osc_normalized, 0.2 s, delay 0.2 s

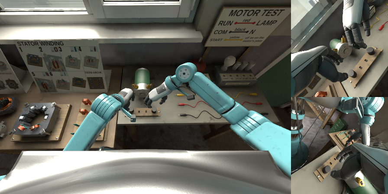R 379 -49 885, 2 4 -100, -24 97 4, 41, tips 15 17 124, 24 73 125, 6 73 125. L 379 79 889, 6 -3 -100, -97 23 -6, 39, tips 15 -19 124, 24 -73 125, 6 -74 125. Base. Head 0 60. Camera 112 0 1417, 50 0 -87, 0 -100 0

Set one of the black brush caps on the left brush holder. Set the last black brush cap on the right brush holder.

[0.000, 0.000, -0.072, -0.005, 0.002, 0.004, 0.18, -0.002, -0.007, 0.001, 0.000, 0.008, 0.001, 0.000, 0.012, 0.001, 0.000, 0.001, -0.082, 0.002, 0.013, 0.016, 0.21, 0.000, 0.000, 0.000, 0.000, 0.000, 0.000, 0.000, 0.000, 0.000, 0.000, 0.000, 0.000, 0.000, 0.000]
